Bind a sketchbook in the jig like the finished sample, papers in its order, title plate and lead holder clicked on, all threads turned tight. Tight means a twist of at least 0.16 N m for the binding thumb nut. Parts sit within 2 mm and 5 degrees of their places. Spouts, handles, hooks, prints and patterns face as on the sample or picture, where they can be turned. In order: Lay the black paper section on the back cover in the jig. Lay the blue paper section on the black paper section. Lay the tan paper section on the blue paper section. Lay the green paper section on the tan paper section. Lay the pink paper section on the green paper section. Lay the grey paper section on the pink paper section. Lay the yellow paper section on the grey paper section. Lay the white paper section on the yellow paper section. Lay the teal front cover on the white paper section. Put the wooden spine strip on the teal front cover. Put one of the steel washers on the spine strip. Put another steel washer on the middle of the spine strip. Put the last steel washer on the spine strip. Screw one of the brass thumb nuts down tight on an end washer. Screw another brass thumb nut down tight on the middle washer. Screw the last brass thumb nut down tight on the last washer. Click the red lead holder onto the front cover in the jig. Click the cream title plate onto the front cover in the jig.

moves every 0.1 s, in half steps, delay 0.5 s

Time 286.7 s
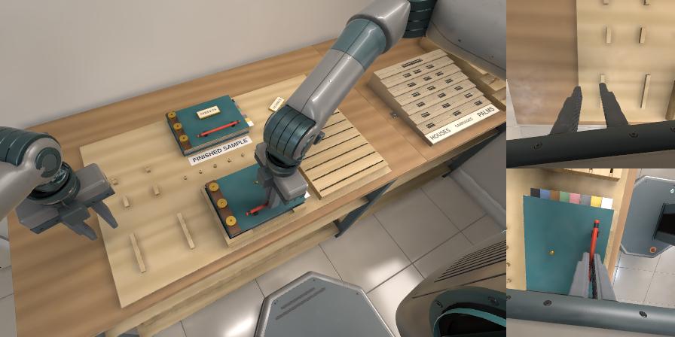C557 R522657326500600500548500412007e578561382 L431647302500600500579500561033e425557220

R503514500
hold
hold
R503514500
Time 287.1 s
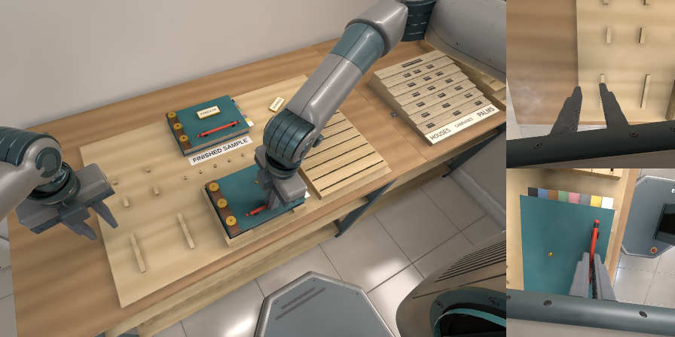C557 R522660326500600500547500412007e578563381 L431647302500600500579500561033e425557220

hold
hold
R503510500
R503506500
R503502500
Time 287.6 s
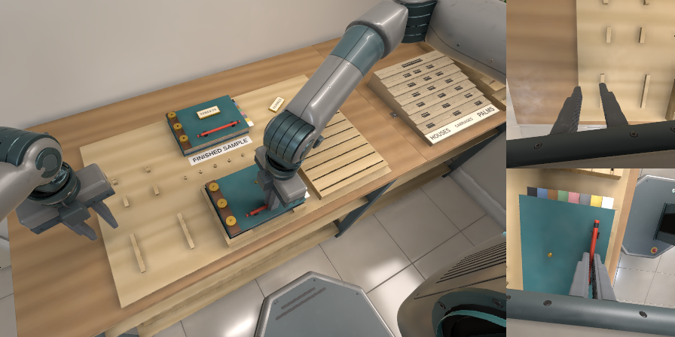C557 R522660326500600500548500412007e578563381 L431647302500600500579500561033e425557220

R503498500
hold
R503498500500500500510
R503498500500500500509
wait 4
